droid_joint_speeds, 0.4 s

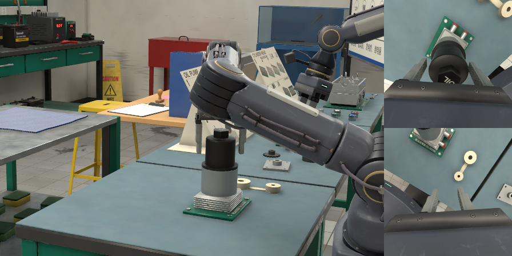R joints 1 -6 11 122 -10 52 150, 357 -175 198, 24 23 -94, 69 -73 0, 41. L joints 10 62 73 83 -68 97 -171, 484 23 150, 0 0 -100, -83 -56 0, 91. Torso joints 497. Camera -162 1373 514, 46 -86 -21, -88 -48 3

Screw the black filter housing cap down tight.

[0.00, 0.00, 0.00, 0.00, 0.00, 0.00, 0.00, 0.62, -0.10, -0.14, 0.05, -0.18, 0.13, 0.17, -0.07, 0.17, 0.000]
